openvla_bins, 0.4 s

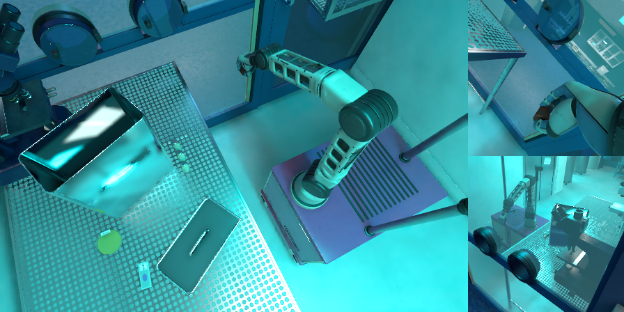R 40 -374 1132, -7 31 95, -62 -76 20, 21, tips 14 23 104, 18 56 106, 3 56 105, -10 49 102, -23 51 92. Camera 1887, 1 -38 -92

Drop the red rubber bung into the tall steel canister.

125 128 121 129 127 125 19 128 128 128 128 128 128 128 128 128 128 128 128 128 128 128
